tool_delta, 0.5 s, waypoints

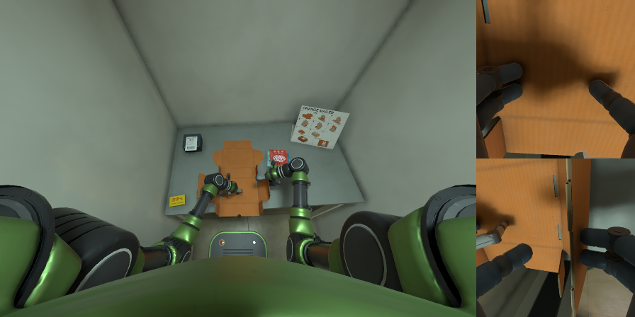R 148 849 329, -30 95 0, 95 30 2, 43, tips 0 -30 130, 12 30 130, -12 30 130. L -47 948 300, -1 100 3, 100 0 1, 67, tips 0 43 141, 12 -41 142, -12 -41 142. Base. Head 0 60. Camera 1744, 0 87 50, 100 0 0

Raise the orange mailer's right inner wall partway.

R499443502500500500499t500499500i500499500m500499500 L500500504499500500497t500499500i500500500m500503501 B500500500
